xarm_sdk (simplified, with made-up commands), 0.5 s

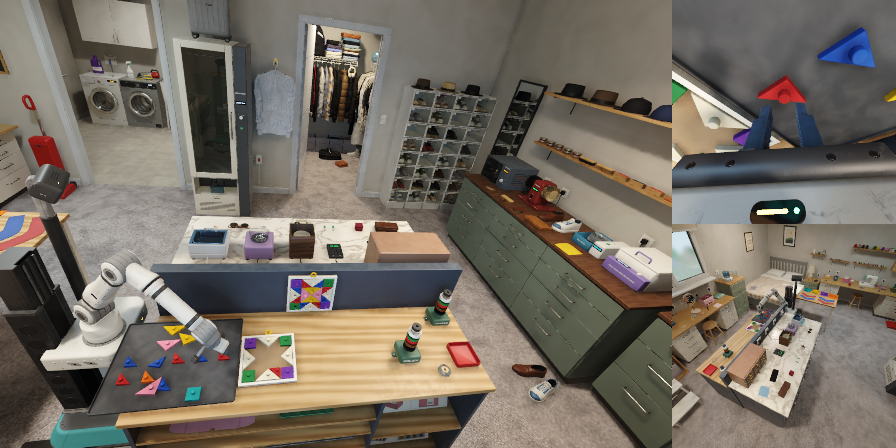R 599 -201 57, 16 29 -94, -86 51 1, 27. Base. Camera 801 -1061 1255, 20 83 -53, 98 -16 13
arm.set_servo_cartesian([599.0, -200.7, 56.7, 179.5, 19.5, -120.7])
arm.set_gripper_position(208)
base.move(0.0, 0.0, 0.0)

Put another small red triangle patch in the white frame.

arm.set_servo_cartesian([596.8, -200.0, 49.2, 179.9, 20.5, -116.1])
base.move(-0.1, 0.0, 0.0)
